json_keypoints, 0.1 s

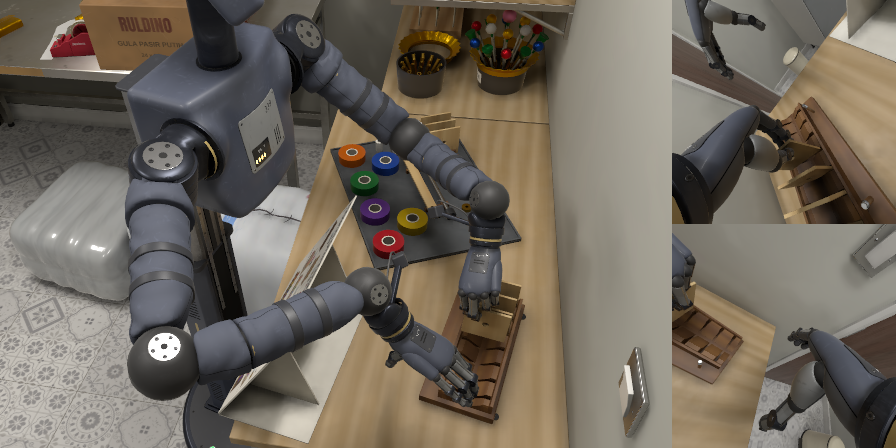R 539 -226 211, 0 0 -100, 100 5 0, 96, tips 15 -23 117, 21 117 118, 4 118 119, -12 118 115, -28 114 95. L 556 -1 140, 17 0 -99, -5 100 0, 0, tips 15 -39 124, 24 -54 125, 7 -54 125, -10 -42 56, -22 -42 51. Base. Camera 698 -834 1170, -33 64 -69, 90 43 -4
{"right": {"points": [539.1, -226.2, 331.3, 481.2, -229.2, 211.3, 597.1, -223.6, 211.3], "thumb": [15.4, -22.9, 116.5], "index": [21.1, 117.0, 117.6], "middle": [3.9, 117.7, 118.9], "ring": [-12.3, 118.3, 115.3], "little": [-27.7, 113.6, 95.4]}, "left": {"points": [535.5, -2.0, 257.9, 555.7, 8.6, 139.7, 556.6, -11.6, 139.7], "thumb": [15.4, -38.6, 123.8], "index": [23.7, -54.1, 125.5], "middle": [6.6, -53.6, 125.5], "ring": [-10.4, -42.2, 55.8], "little": [-22.0, -41.8, 51.2]}, "base": [0.0, 0.0, 0.000]}

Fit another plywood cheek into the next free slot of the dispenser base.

{"right": {"points": [538.9, -225.9, 331.5, 481.0, -229.0, 211.5, 596.9, -223.3, 211.5], "thumb": [15.4, -23.0, 116.4], "index": [21.1, 116.1, 117.6], "middle": [3.9, 117.7, 118.8], "little": [-28.7, 114.6, 94.4]}, "left": {"points": [534.0, 0.4, 256.6, 555.6, 8.9, 138.4, 556.1, -11.1, 138.7], "thumb": [17.0, -51.6, 119.1], "index": [22.6, -47.0, 122.4], "middle": [5.4, -45.9, 121.3], "ring": [-10.6, -42.5, 55.6], "little": [-21.6, -41.7, 51.2]}}
